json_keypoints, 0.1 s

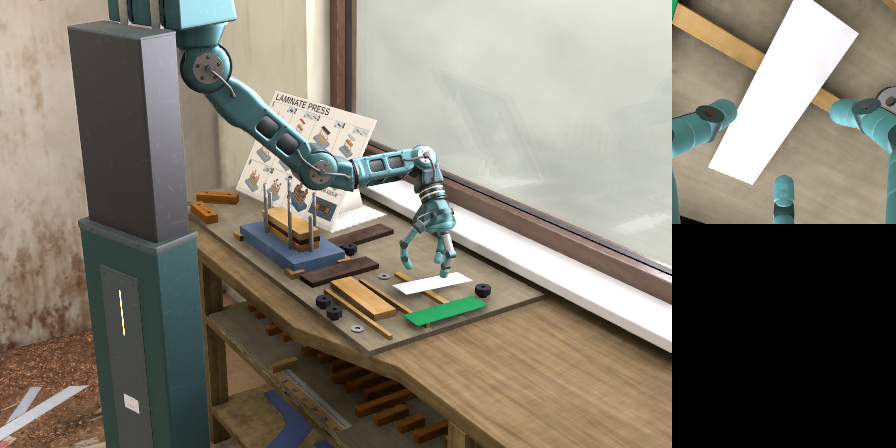R 474 -312 64, -7 2 -100, 33 94 0, 82, tips 0 -50 152, 42 24 152, -43 25 152. Base. Camera -1153 -1324 926, 73 58 -37, 62 -78 0
{"arm": {"points": [482.5, -315.1, 183.8, 457.3, -360.3, 64.1, 491.2, -264.2, 64.1], "thumb": [0.0, -49.5, 152.2], "index": [42.3, 24.4, 152.4], "middle": [-42.7, 24.6, 152.1]}, "base": [0.0, 0.0, 0.000]}

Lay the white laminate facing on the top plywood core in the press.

{"arm": {"points": [482.4, -315.1, 159.6, 457.0, -358.8, 39.4, 491.9, -262.7, 40.6], "index": [42.4, 24.7, 152.4], "middle": [-43.1, 24.6, 152.1]}}
